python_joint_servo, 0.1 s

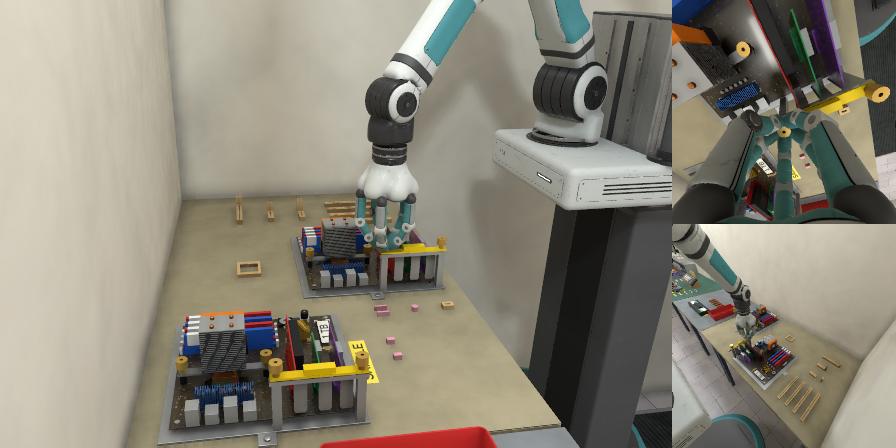R joints -23 24 117 0 39 -76, 492 183 905, 0 0 -100, -16 99 0, 10, tips 0 -13 146, 12 -6 146, 9 9 147, -7 11 146, -13 -3 146. Torso joints 673. Base. Camera 760 1122 1332, -17 -91 -38, -98 18 1
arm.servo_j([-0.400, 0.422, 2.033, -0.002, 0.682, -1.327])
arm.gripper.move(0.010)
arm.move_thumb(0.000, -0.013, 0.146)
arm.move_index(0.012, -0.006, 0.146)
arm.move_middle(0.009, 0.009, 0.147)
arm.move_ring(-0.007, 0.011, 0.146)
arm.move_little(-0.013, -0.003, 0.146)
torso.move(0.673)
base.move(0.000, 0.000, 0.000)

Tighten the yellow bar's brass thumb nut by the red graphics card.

arm.servo_j([-0.397, 0.420, 2.034, 0.005, 0.679, -0.882])
arm.gripper.move(0.000)
arm.move_thumb(0.000, 0.001, 0.137)
arm.move_index(-0.006, 0.005, 0.133)
arm.move_middle(-0.008, -0.007, 0.132)
arm.move_ring(0.004, -0.008, 0.132)
arm.move_little(0.007, -0.002, 0.133)
